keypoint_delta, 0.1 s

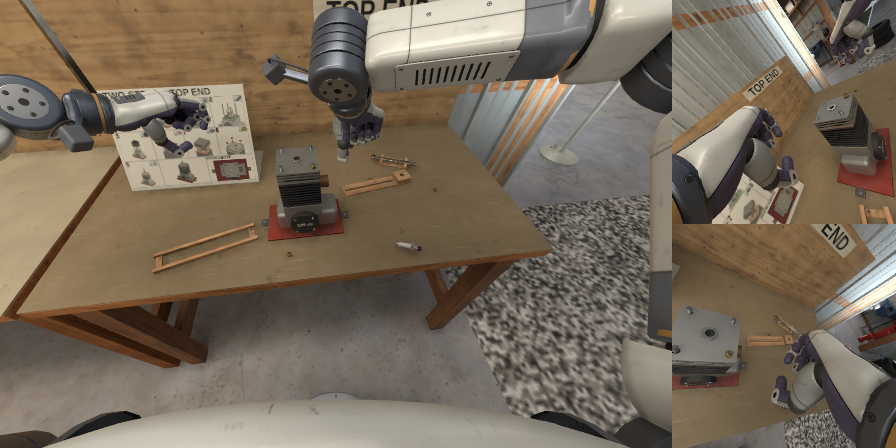R 27 290 424, 0 100 0, 34 0 94, 11, tips 18 29 107, 18 65 108, 6 44 74, -10 41 66, -21 39 59. L -279 274 454, 36 87 35, -62 50 -61, 20, tips 17 -22 106, 17 -71 108, 6 -43 74, -10 -40 66, -21 -39 59. Base. Head 0 50. Camera 566, 0 77 64, 100 0 0

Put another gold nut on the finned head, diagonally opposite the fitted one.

R500500499502500505499500497t500500500i500500500m500500500r500500500l501501500 L500500500498502497503497502t501501500i499499500m500500500r500500500l500500500 B500500442 E500500
